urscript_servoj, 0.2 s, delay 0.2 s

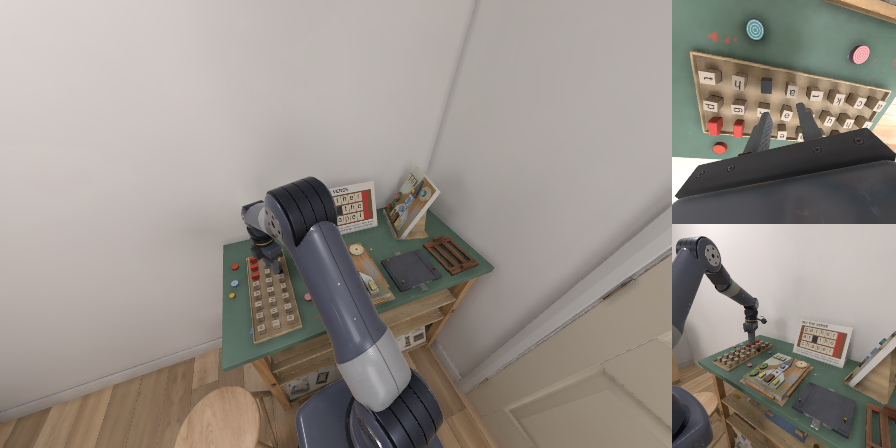R joints -17 50 68 1 67 79, 560 161 75, -9 0 -100, -88 -47 8, 37. Torso joints 517. Base. Camera 21 125 702, 71 -27 -65, -35 -94 0
servoj([-0.3002, 0.8707, 1.1806, 0.0249, 1.1746, 1.3727])
rq_move(169)
set_torso([0.517])
set_base([0.000, 0.000, 0.0000])

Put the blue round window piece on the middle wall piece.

servoj([-0.3673, 0.9100, 1.1025, 0.0193, 1.1871, 1.1372])
